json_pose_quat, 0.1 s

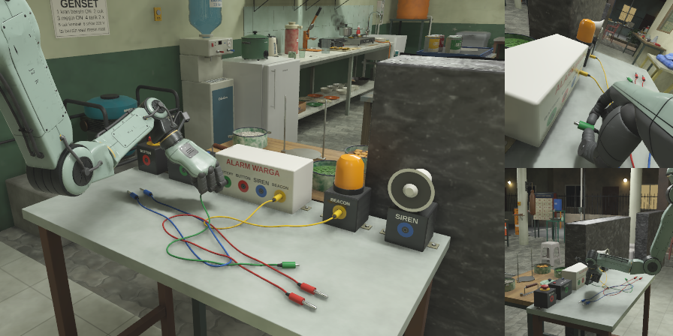R 592 9 41, 29 -2 -96, -7 -100 0, 0, tips 23 42 128, 25 67 130, 8 54 76, -13 52 68. Base. Camera -248 -730 524, 76 54 -35, 58 -82 0
{"arm": {"position": [0.592, 0.009, 0.041], "rotation": [0.006, 0.988, -0.035, 0.149], "gripper": 0.000, "thumb": [0.023, 0.042, 0.128], "index": [0.025, 0.067, 0.130], "middle": [0.008, 0.054, 0.076], "ring": [-0.013, 0.052, 0.068]}, "base": [0.000, 0.000, 0.000]}

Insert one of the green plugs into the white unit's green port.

{"arm": {"position": [0.600, 0.008, 0.037], "rotation": [0.003, 0.988, -0.034, 0.151], "thumb": [0.026, 0.068, 0.111], "index": [0.030, 0.043, 0.113]}}
